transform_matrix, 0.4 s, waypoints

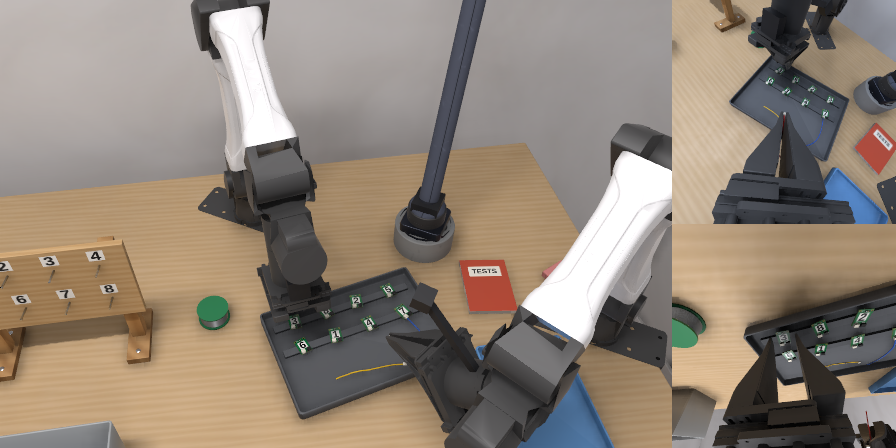R 237 -127 34, 17 16 -97, -66 75 1, 29. L 296 52 133, -27 -76 -60, -94 34 -1, 4. Camera 732 169 795, -64 -29 -71, -41 91 0
right matrix: -0.730 -0.662 0.167 0.237 -0.642 0.749 0.164 -0.127 -0.234 0.013 -0.972 0.034; gripper: 0.029
left matrix: -0.212 -0.940 -0.269 0.296 -0.556 0.342 -0.757 0.052 0.803 -0.011 -0.595 0.133; gripper: 0.004

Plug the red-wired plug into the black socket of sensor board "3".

right matrix: -0.727 -0.662 0.184 0.239 -0.640 0.750 0.169 -0.127 -0.250 0.005 -0.968 0.020
left gripper: 0.000
